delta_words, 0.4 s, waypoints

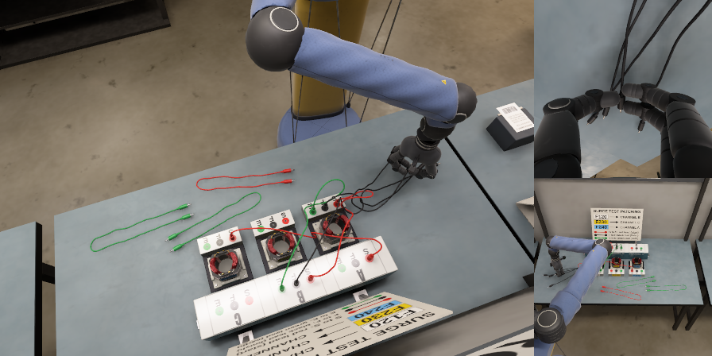R 411 950 513, 5 100 5, -82 1 57, 3, tips 0 -16 159, 15 8 160, -15 11 161. Base. Camera 992, -4 89 46, 100 5 0

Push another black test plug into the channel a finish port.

R right 0 close 3t500508496i500494497m500492496 B500500500
